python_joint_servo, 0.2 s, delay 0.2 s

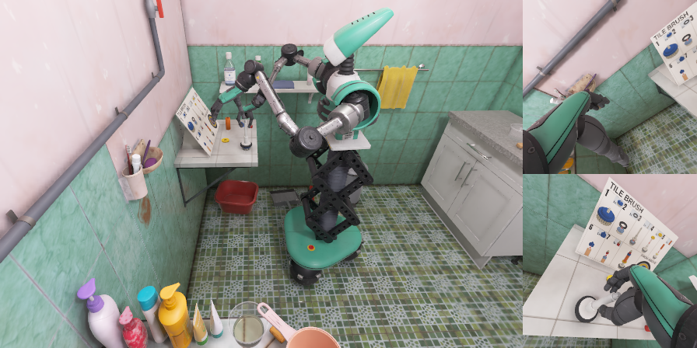R joints 114 49 -125 120 51 -65 101, 487 -167 975, 2 4 -100, 96 -27 1, 27, tips 15 25 125, 24 68 125, 6 68 125, -10 41 61, -21 39 56. L joints 74 41 -38 103 52 -104 38, 538 203 1195, 0 0 -100, -100 0 0, 96, tips 15 12 123, 21 -106 124, 4 -106 125, -13 -107 122, -28 -104 102. Torso joints 316. Base. Camera 435 1240 1660, -2 -81 -59, -100 2 1
right.servo_j([1.983, 0.852, -2.180, 2.092, 0.888, -1.143, 1.756])
right.gripper.move(0.027)
right.move_thumb(0.015, 0.025, 0.125)
right.move_index(0.024, 0.068, 0.125)
right.move_middle(0.006, 0.068, 0.125)
right.move_ring(-0.010, 0.041, 0.061)
right.move_little(-0.021, 0.039, 0.056)
left.servo_j([1.286, 0.713, -0.664, 1.789, 0.916, -1.807, 0.662])
left.gripper.move(0.096)
left.move_thumb(0.015, 0.012, 0.123)
left.move_index(0.021, -0.106, 0.124)
left.move_middle(0.004, -0.106, 0.125)
left.move_ring(-0.013, -0.107, 0.122)
left.move_little(-0.028, -0.104, 0.102)
torso.move(0.316)
base.move(0.000, 0.000, 0.000)

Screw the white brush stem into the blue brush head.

right.servo_j([2.035, 1.042, -2.245, 2.028, 1.199, -0.612, 0.725])
right.gripper.move(0.028)
right.move_ring(-0.010, 0.041, 0.064)
right.move_little(-0.021, 0.040, 0.059)
left.servo_j([1.289, 0.713, -0.663, 1.789, 0.916, -1.809, 0.661])
torso.move(0.315)
